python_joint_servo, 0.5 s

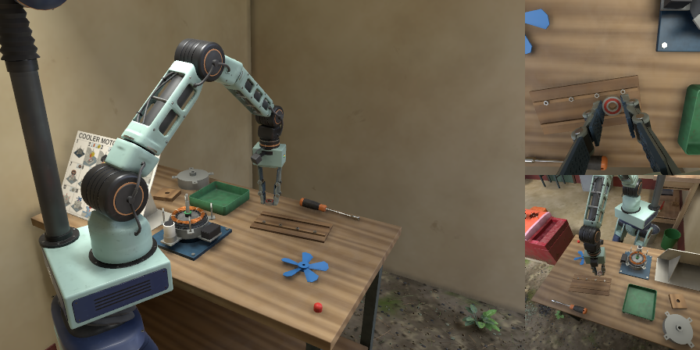R joints -14 41 5 89 -4 50 -19, 560 169 117, 1 0 -100, -64 77 0, 30. Torso joints 392. Base. Camera -184 -870 742, 52 76 -39, 82 -57 0
arm.servo_j([-0.252, 0.722, 0.082, 1.546, -0.070, 0.866, -0.335])
arm.gripper.move(0.030)
torso.move(0.392)
base.move(0.000, 0.000, 0.000)

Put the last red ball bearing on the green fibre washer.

arm.servo_j([-0.387, 0.451, 0.111, 1.861, -0.061, 0.833, -0.167])
arm.gripper.move(0.020)
